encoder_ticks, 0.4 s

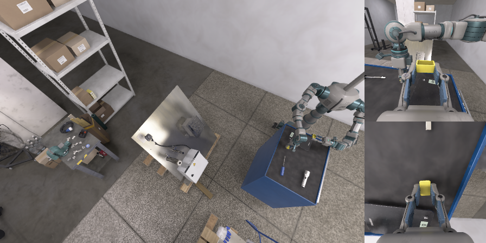R joints 92 16 -96 42 -86 86 -161, 666 -184 237, 0 -1 -100, 13 -99 1, 24. L joints 45 15 -31 93 99 -53 -48, 545 -69 392, 14 -99 0, -99 -14 1, 37. Torso joints 398. Base. Camera 1740 -709 1854, -39 -30 -87, -56 83 -4
3093,2225,954,2527,1072,3030,214,24,2555,2213,1693,3107,3171,1445,1501,37,398,0,0,2048

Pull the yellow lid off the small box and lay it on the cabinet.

3087,2223,953,2524,1071,3025,213,14,2555,2213,1693,3107,3171,1445,1501,24,398,0,0,2048
